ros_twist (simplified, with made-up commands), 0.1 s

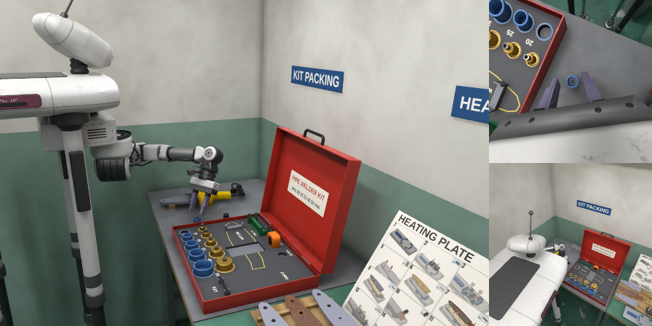R 531 -12 58, -44 -22 -87, -46 89 0, 43. Base. Camera -6 -1250 676, 49 82 -30, 86 -51 1

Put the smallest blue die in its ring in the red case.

twist: {linear: {x: -0.004, y: 0.002, z: -0.070}, angular: {x: 0.00, y: 0.00, z: 0.00}}
gripper: {position: 0.043}
cmd_vel: {linear: {x: 0.000, y: 0.000}, angular: {z: 0.00}}
